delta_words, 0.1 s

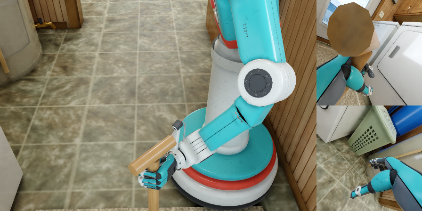R -251 405 990, 0 100 0, -100 0 -3, 63, tips 10 -8 81, 14 69 82, 3 70 83, -8 70 80, -19 69 68. L -53 492 363, -100 -3 -3, -3 10 99, 2, tips -14 -5 76, 14 -13 60, 4 -21 48, -6 -19 46, -12 -19 47. Camera 986, 0 67 75, 100 0 0

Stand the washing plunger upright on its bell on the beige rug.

R right 0 tipaway 0 L down 1 tipaway 0 open 1t501500501i500500500m501499497r499499497l502500497
